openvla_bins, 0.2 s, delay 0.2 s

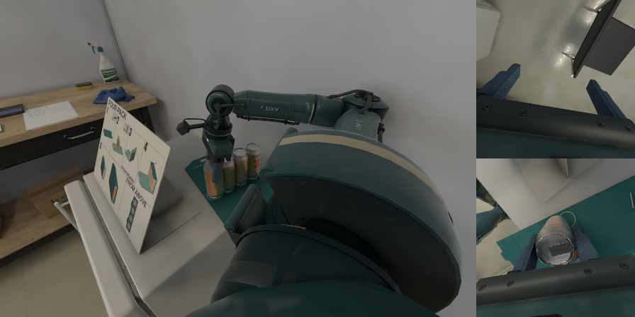R -73 37 563, -16 81 56, -38 -57 73, 53. L -569 417 -194, 0 79 61, -45 55 -70, 110. Base. Head -63 38. Camera 505, 0 -79 -61

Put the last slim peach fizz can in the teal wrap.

124 127 136 128 128 128 108 128 128 128 128 128 128 255 128 128 128 128 128
